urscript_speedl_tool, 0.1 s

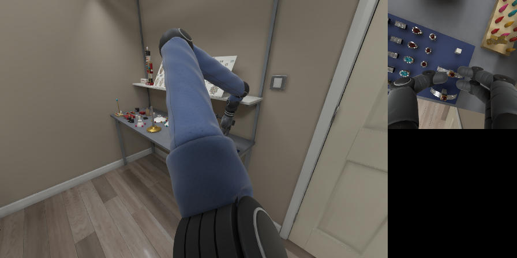R 191 448 917, -15 97 19, 49 -9 87, 18, tips 0 -21 158, 15 19 160, -15 19 160. Base. Head -72 22. Camera 1285, 0 39 92, 100 0 0

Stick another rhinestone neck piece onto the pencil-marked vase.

speedl(in_tool([-0.019, -0.010, 0.084, 0.06, 0.09, -0.06]), a=5)
rq_move(226)
set_thumb([0.000, 0.000, 0.000])
set_index([0.000, 0.000, 0.000])
set_middle([0.000, 0.000, 0.000])
set_base([0.000, 0.000, 0.00])
set_head([0.00, 0.00])
